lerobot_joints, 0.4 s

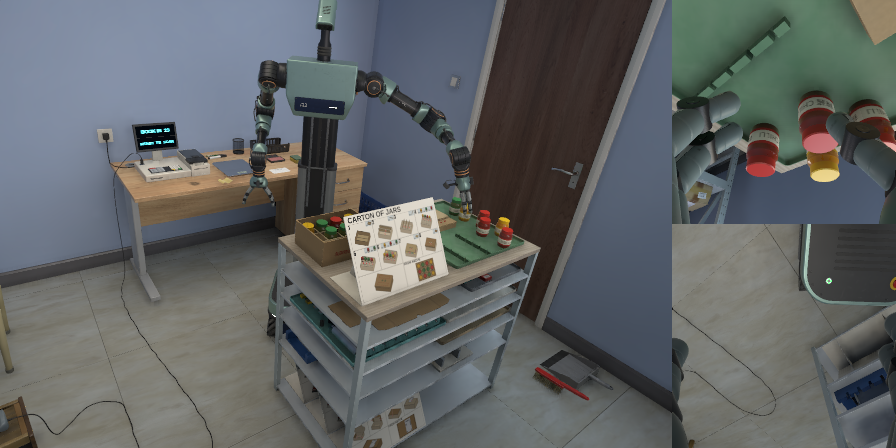R joints -52 11 113 8 -60 -90, 98 -278 802, 0 1 -100, -9 100 1, 126, tips 0 -75 146, 12 74 147, -12 74 147. L joints -6 66 80 48 -75 -11, 394 685 1010, 4 32 -95, -100 9 -1, 57, tips 0 37 145, 12 -37 146, -12 -36 147. Torso joints 886. Base. Camera 2167 117 1751, -90 1 -45, -4 100 9
{"right_j1.pos": -52.3, "right_j2.pos": 10.9, "right_j3.pos": 112.6, "right_j4.pos": 8.3, "right_j5.pos": -59.8, "right_j6.pos": -90.4, "right_grip.pos": 100, "right_thumb_x.pos": 0.0, "right_thumb_y.pos": -74.9, "right_thumb_z.pos": 145.6, "right_index_x.pos": 11.5, "right_index_y.pos": 73.7, "right_index_z.pos": 146.7, "right_middle_x.pos": -11.5, "right_middle_y.pos": 73.7, "right_middle_z.pos": 146.7, "left_j1.pos": -6.3, "left_j2.pos": 65.7, "left_j3.pos": 79.7, "left_j4.pos": 48.4, "left_j5.pos": -74.8, "left_j6.pos": -10.5, "left_grip.pos": 45, "left_thumb_x.pos": 0.0, "left_thumb_y.pos": 37.5, "left_thumb_z.pos": 145.1, "left_index_x.pos": 11.5, "left_index_y.pos": -36.6, "left_index_z.pos": 146.3, "left_middle_x.pos": -11.5, "left_middle_y.pos": -36.2, "left_middle_z.pos": 146.7, "t1.pos": 886.1, "forward.pos": 0.0, "left.pos": 0.0, "turn_left.pos": 0.0}

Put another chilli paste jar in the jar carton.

{"right_j1.pos": -52.3, "right_j2.pos": 10.9, "right_j3.pos": 112.6, "right_j4.pos": 8.3, "right_j5.pos": -59.8, "right_j6.pos": -90.4, "right_grip.pos": 100, "right_thumb_x.pos": 0.0, "right_thumb_y.pos": -74.9, "right_thumb_z.pos": 145.6, "right_index_x.pos": 11.5, "right_index_y.pos": 73.6, "right_index_z.pos": 146.8, "right_middle_x.pos": -11.5, "right_middle_y.pos": 73.6, "right_middle_z.pos": 146.8, "left_j1.pos": 7.8, "left_j2.pos": 61.2, "left_j3.pos": 54.4, "left_j4.pos": 42.3, "left_j5.pos": -73.8, "left_j6.pos": -15.4, "left_grip.pos": 45, "left_thumb_x.pos": 0.0, "left_thumb_y.pos": 37.7, "left_thumb_z.pos": 145.2, "left_index_x.pos": 11.5, "left_index_y.pos": -36.4, "left_index_z.pos": 146.3, "left_middle_x.pos": -11.5, "left_middle_y.pos": -36.5, "left_middle_z.pos": 146.7, "t1.pos": 886.1, "forward.pos": 0.0, "left.pos": 0.0, "turn_left.pos": 0.0}
